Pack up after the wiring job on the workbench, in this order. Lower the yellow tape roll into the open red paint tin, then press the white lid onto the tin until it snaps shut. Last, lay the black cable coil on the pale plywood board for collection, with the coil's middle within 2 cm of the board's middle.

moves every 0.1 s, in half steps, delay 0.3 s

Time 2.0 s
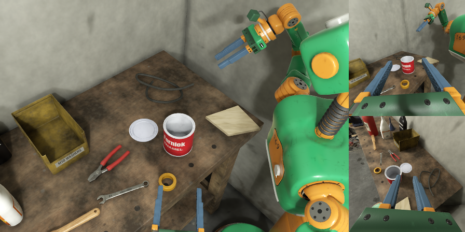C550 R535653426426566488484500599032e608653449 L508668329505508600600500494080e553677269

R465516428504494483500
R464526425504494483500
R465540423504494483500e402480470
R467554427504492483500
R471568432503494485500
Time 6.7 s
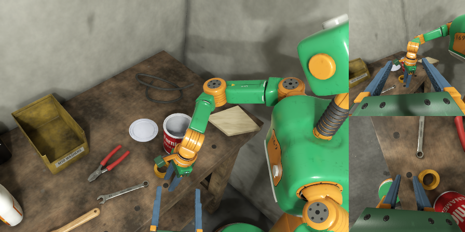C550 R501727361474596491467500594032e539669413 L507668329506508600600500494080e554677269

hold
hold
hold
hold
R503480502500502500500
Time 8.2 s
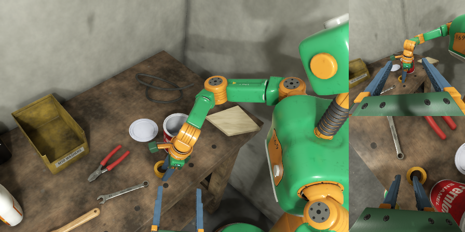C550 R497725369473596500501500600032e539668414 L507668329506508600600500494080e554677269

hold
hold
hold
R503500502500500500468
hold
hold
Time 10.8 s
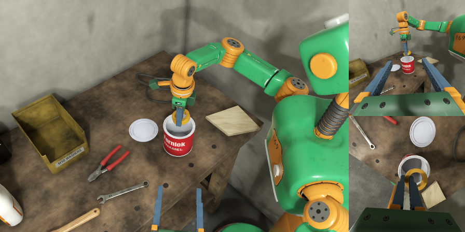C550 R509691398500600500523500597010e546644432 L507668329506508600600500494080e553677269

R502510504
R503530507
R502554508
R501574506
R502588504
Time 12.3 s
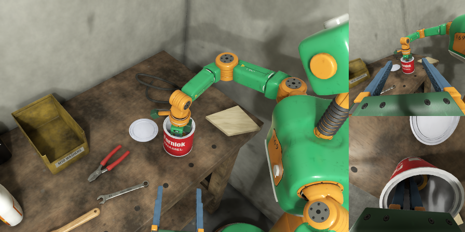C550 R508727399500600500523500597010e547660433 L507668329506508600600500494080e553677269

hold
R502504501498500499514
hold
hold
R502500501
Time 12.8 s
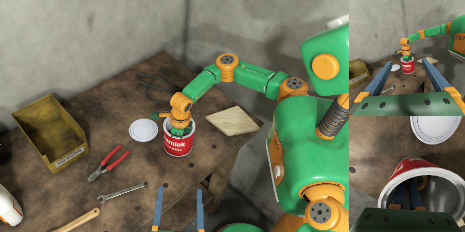C550 R509727399499600501523499597011e547660433 L508668329506507600600500494080e553677269

R503494499
R503480499
R503460499
R502432501502504501500
R502412501502508504500
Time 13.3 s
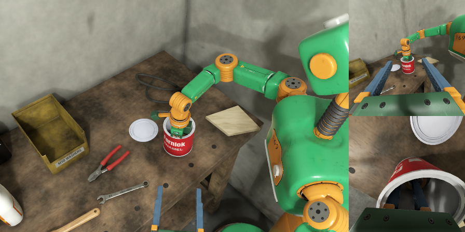C550 R508726399499600500523500597024e547660433 L508668329506508600600500494080e553677269

R499402502505518511500
R499402502508526517500
R496416492508530520500e497454493
R491438484509530518500
R485468473509530518500
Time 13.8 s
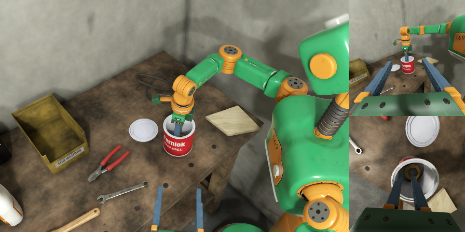C550 R508705399492600504534499594024e548650435 L507668329506507600600500494080e553677269

R482492466508526517500
R485516475507518512500
R490530490503510507500
R492536502
R494536505
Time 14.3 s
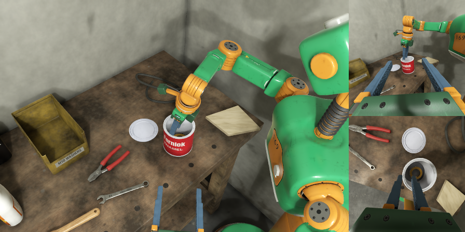C550 R504698393480597514555499583024e544645428 L507668329506507600600500494080e553677269

R497534508
R498530506
R501518503
hold
hold
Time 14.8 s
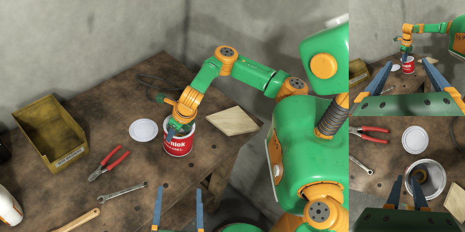C550 R502707394479597515557500582024e543650428 L507668329506508600600500494080e553677269

hold
hold
R502500501500500500476
hold
hold
hold
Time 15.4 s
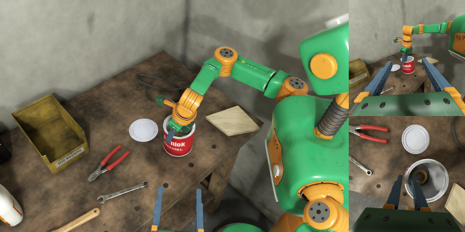C550 R502707394479597515557500582012e543650428 L507668329506508600600500494080e553677269

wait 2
R504500501
R514500505
R527500511
R533500515
R535500516
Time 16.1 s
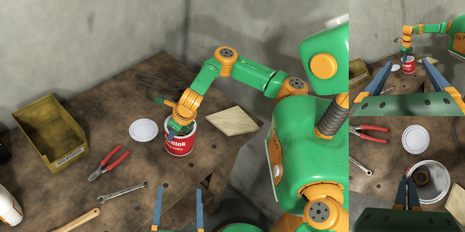C550 R502707394478596514557500582004e544650429 L507668329506508600600500494080e553677269

R531500514
R527500514
R517500507
R508500503
hold
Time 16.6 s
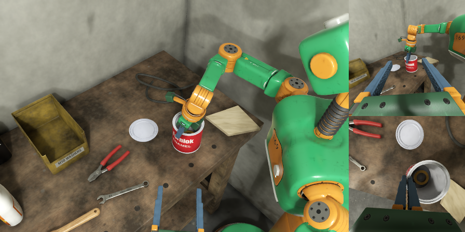C550 R510707397478596514557501582004e548650434 L508668329506508600600500494080e553677269

hold
R502500501500500500540
R503500502500500500540
R503500502500500500540
R503500499500500500531
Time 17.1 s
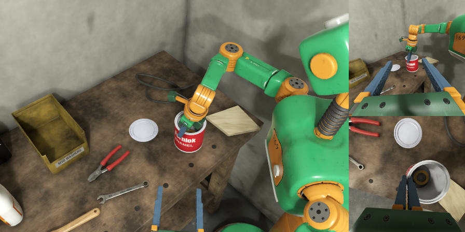C550 R511707398478597514557500582015e548650435 L507668329506508600600500494080e553677269

hold
hold
R501490503
R497474505
R488458511502502501500
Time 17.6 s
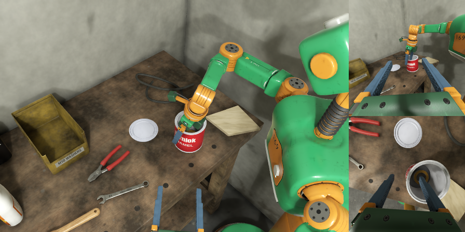C550 R511707398479597514557500582068e548650435 L507668329506508600600500494080e553677269

R474448521504502505500
R453460533508506510500
R432492546513508516500
R422522554516510518500
R420542557515508520500
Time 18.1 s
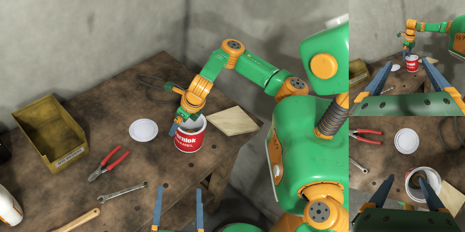C550 R505698402476595517558500581068e548646434 L508668329506508600600500494080e553677269

R422550554515508520500
R426552551517508521500
R430550549515508520500
R435548545514506519500
R447540539511506515500
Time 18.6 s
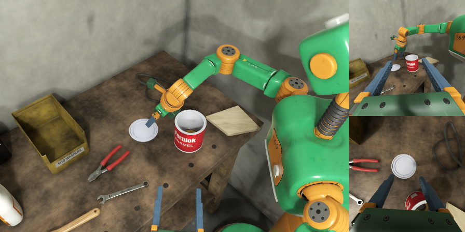C550 R484708415464588532565499576068e544652430 L507668329505508600600500495080e554677269

R462528527508504513500
R480516515506502509500
hold
R502502501
hold
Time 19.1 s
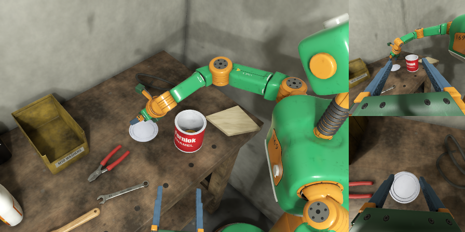C550 R471717424457580541569500572068e541658425 L507668329505508600600500494080e554677269

hold
R502500501
R501502503
R495510507
R488522514501498503500
R478534521504498505500
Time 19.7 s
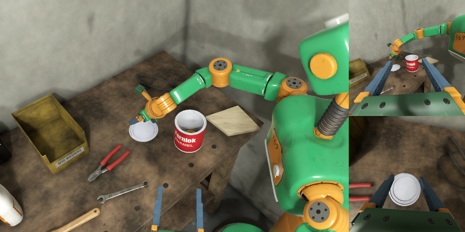C550 R471717424456580542569500572068e541658425 L507668329506508600600500494080e553677269

R474542528
R479542520502498504500
R490536510
R498528503
R502520501502500501500
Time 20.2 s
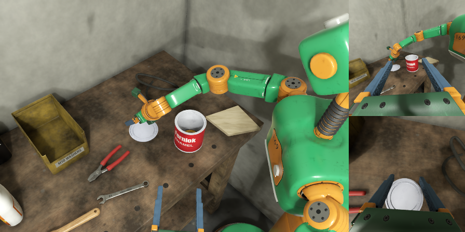C550 R466726429455578543568500573068e540664420 L507668329506508600600500494080e554677269

R504510501
R504508501
hold
hold
R510508490496502492500 L504508505502498494480
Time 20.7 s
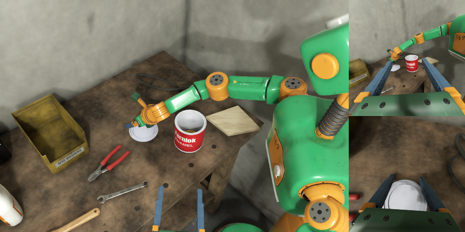C550 R465730429453577543568501573068e539666417 L508668329506507600600500494080e553677269

R519508476491504489500 L507514507506494487500
R528508459487504484500 L512524511509490480500
R535508444484504482500 L518530510511488473500
R541508433483504479500 L522536507513486470500
R541506426483502479500 L520538506514486469500
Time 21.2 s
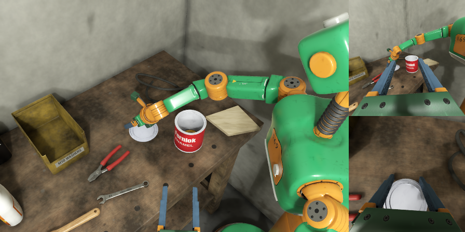C550 R466730428458581541571502570068e539665417 L508671331502504600600492498060e557680268

R536506425485500483500 L516540508513486467500
R536506425487498487500 L514542515513486467500
R537506424491494489500 L516540516513486467500
R541506422491490489500e495494489 L517540514513486467500
R543508423494490491500 L518540512513486467500
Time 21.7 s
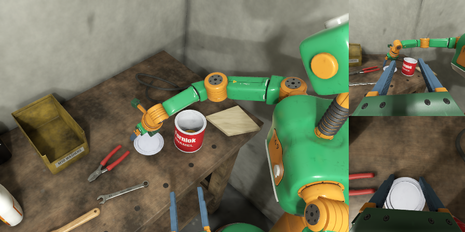C550 R474731411470590532574501568067e538664414 L513681334488493599593464508060e570687266

R547508423496488492500 L517542511514486466500
R552508424496488492500 L518542510513486467500
R556508425496486492500 L518542510513484467500
R557508430497488493500 L518542510513484467500
R562508434497488491500 L518544510513486467500
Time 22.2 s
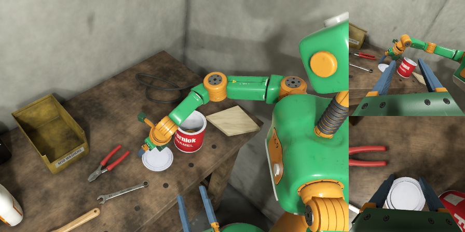C550 R484730394471592526569501572068e537663413 L517692339472487595576437514060e582691268

R566508436497492491500 L518544510513486467500
R567508441497498491500 L518544510513486467500
R557508452497502491500 L517542511513486467500
R545508466497504491500 L517544511513486467500
R530508477 L519544511513486467500
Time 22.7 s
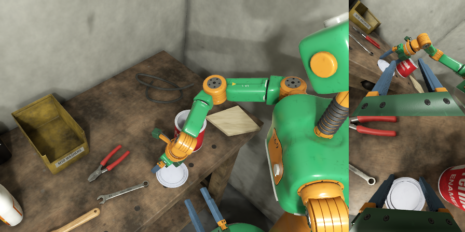C550 R497730379470592524566501575068e536664410 L521703342455487588552416514060e593694272

L519546511513486467500
R513508492 L518546510513486467500
L518544510514486466500
R512508493499496494500 L518542510513486467500
L516540508510488471500
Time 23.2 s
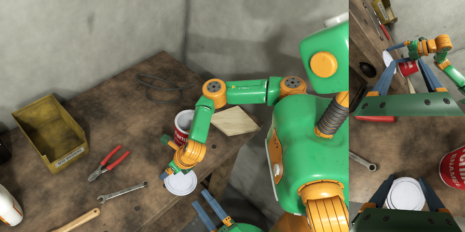C550 R502730375472593524568501573068e536665408 L525714346441492580524403508060e602696279

L514530505507492478500
L511520502506494485500
L506512502
hold
hold
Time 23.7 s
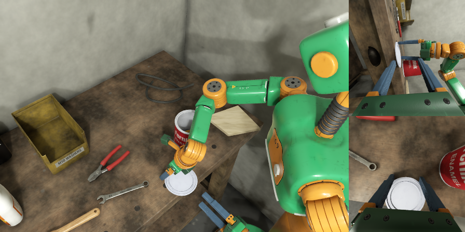C550 R502730375473593523568502573068e536665408 L529723348432499573501400500060e608696284

hold
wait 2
L502498494
hold
L502500497
hold
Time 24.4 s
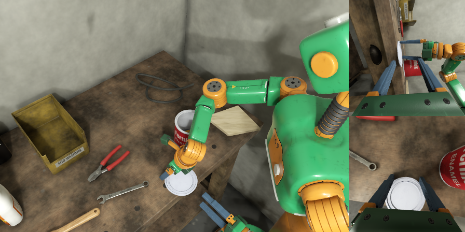C550 R502730375473593523568502573068e536665408 L529723348432500573500400500060e608696284

hold
R514508490 L501500498500500500472
R516504487
R511492491
R503474502
R503444514499494497500
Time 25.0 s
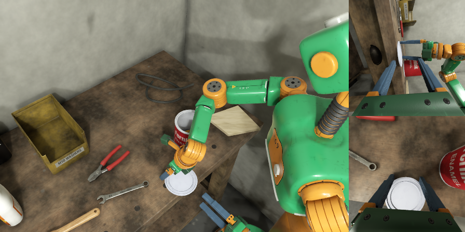C550 R503730374473593523568502573068e536665408 L529723348432500573500400500050e608696284

R510422521499490497500 L501502503
R520408531499486497500 L497514515
R529404539501482496500e511440551 L490526525
R532402541501480496500e520426555 L485532533
R534402543501478496500e529424554 L482532536
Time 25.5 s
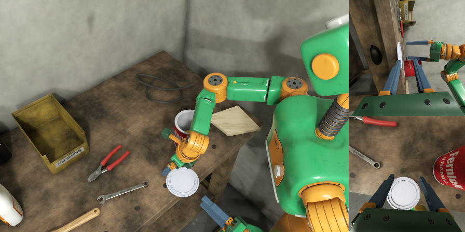C550 R504718376473594521564501577068e536657414 L529724348432500573500400500032e607697285

R537404545501478496500e539430556 L481522531
R540412551499476494500e552438559 L482508526
R547430559499470494500e564454566 L483502522
R554450566499466494500e572484571 L485500519
R556474567499464494500e575510568 L490500510
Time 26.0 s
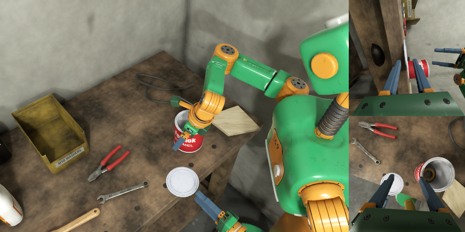C550 R512693387471595515548500588068e545640429 L524730356432499573501400500032e601703293

R551492564500466493500
R539500549502474494500
R527502531501484496500
R514500515502492497500
hold
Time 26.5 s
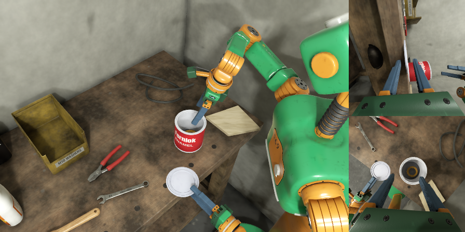C550 R524683404472596505520501598068e564641446 L521730359432500573500400500032e599704294

hold
hold
hold
hold
R504500498 L503500499
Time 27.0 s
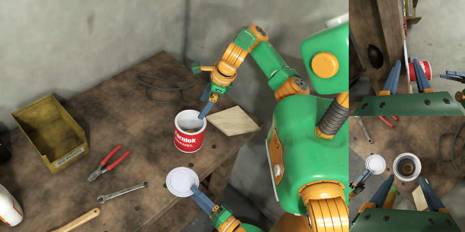C550 R526683407473596504514500599068e567642447 L521730359432500573500400500032e599704294

R503500495
hold
hold
hold
R503500499499500502460 L503500499502500501468
R503500499499500502460
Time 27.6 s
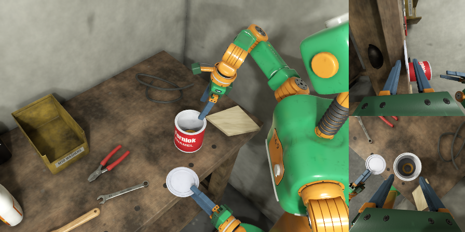C550 R526684407473596504515500599068e566642447 L521730359432500573500400500032e599704294

R503500499500500500460 L503500499500500500500
R501498498500500500461
hold
R502500497
L502488497
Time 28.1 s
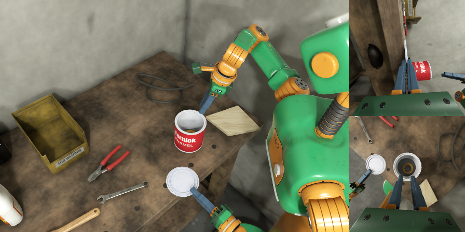C550 R526684407473596504514500599000e567642447 L521731360432500573500400500003e599704294

L504470498
L503448499500504500500
L503424499
L503408499502506501500
L504400501503506502500
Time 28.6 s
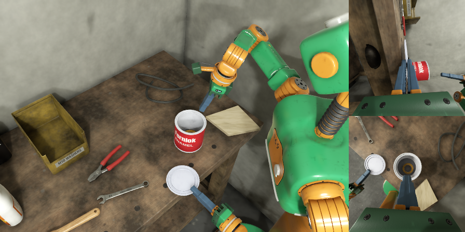C550 R526684407472596504514500599000e567642447 L521725359432501574500400501003e600702290

L505400503503506502500
L505402511502506501500
L509420530501508503500
L512446554502508501500
L513472569502508501500
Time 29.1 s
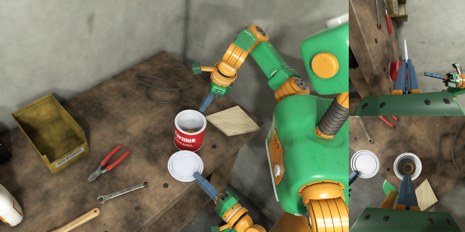C550 R526684407472596504514500599000e567642447 L522700360436501577499400501003e592696275

L517492575502508501500
L518504577499508502500
L518508577499508502500
L519510576500508500500e487524566
L517510575500508500500e491520566
